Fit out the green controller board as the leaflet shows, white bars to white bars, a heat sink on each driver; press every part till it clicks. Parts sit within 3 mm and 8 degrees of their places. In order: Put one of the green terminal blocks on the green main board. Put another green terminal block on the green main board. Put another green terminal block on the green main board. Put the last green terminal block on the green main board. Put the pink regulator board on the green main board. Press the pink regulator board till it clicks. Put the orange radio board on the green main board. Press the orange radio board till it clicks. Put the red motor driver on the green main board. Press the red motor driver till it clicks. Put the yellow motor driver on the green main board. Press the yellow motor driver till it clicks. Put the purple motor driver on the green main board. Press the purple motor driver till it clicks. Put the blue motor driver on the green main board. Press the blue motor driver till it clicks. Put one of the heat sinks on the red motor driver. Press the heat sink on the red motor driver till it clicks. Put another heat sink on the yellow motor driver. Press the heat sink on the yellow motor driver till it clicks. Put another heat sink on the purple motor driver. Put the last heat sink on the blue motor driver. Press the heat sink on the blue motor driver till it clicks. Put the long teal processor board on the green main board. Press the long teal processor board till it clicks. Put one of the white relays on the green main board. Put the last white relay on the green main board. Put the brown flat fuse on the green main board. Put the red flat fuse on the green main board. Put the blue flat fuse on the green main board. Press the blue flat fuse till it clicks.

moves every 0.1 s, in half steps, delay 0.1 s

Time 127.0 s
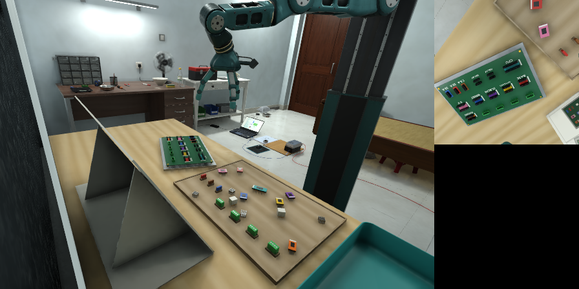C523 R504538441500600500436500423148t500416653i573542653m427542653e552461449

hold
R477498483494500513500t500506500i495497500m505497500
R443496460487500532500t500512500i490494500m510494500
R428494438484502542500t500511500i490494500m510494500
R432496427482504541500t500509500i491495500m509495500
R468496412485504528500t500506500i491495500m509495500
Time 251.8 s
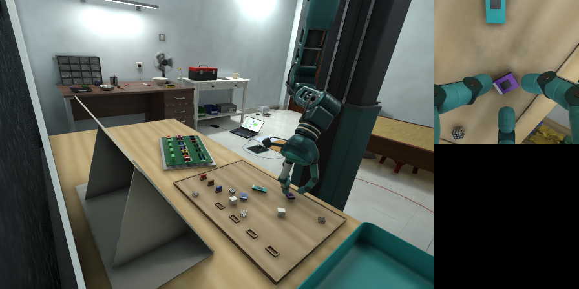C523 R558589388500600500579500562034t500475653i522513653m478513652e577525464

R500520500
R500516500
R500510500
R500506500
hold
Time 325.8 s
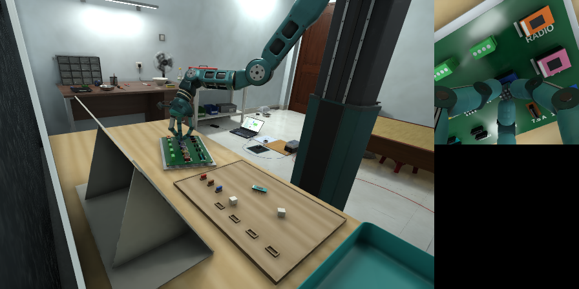C523 R464587470501600499566500575012t500485652i511507652m487507652e536516460

Ri494495497m509491494
R500502500i494495497m509491494
Ri494495497m509491494
Rt499509496i493495496m510490494
Rt499512494i489492493m513488491
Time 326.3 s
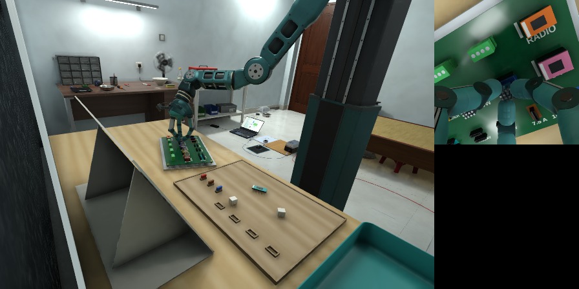C523 R464588470502600499566500575012t500485652i512507652m487507652e535515461

R500506500t499519490i480487486m521483484
R500512500t499522487i476485482m526481479
R501516498t499522487i477485483m526481479
R501518498t499522487i478486485m525480480
R503516495t499522487i484489489m525480480
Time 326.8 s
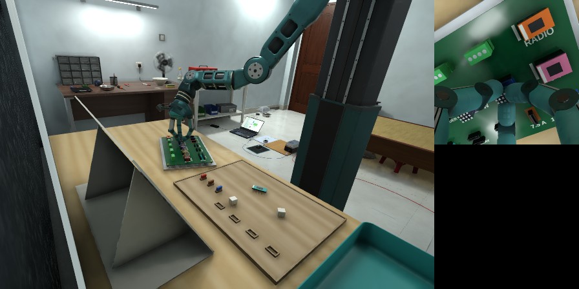C523 R464589471501600499566500575007t500487651i507504649m488507651e534515461

Rt499522487i484489489m525480480
R503510495t499522487i484489489m525480480
R503504495t499522487i484489489m525480480
Rt499522487i484490489m525480480
R503504495t499522486i484490489m525479479
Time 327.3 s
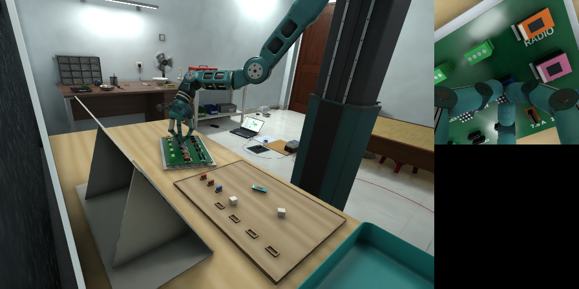C523 R464588471502600499566500575007t500487651i507504649m488507651e535515461

Rt499522486i485490489m525479479
Rt499522487i485490490m525479479
Rt499517491i488492493m520485486
Rt500506497i496497498m507494496
Rt500499500i500500499m499500500
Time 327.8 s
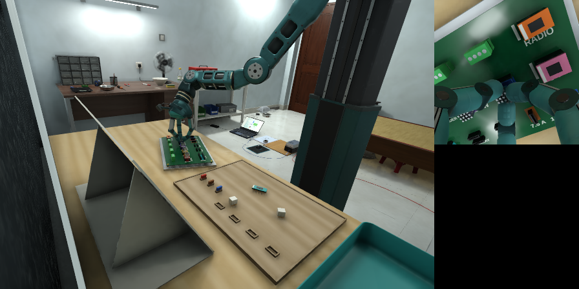C523 R464588471502600499566500575008t500486651i507504650m487507652e535515461

Rt500499500i501500500
Rt500498500i501501500m499501500
Rt500498500i501501500m499501500
Rt500494500i506503500m496503500
Rt500492500i510506501m494504500
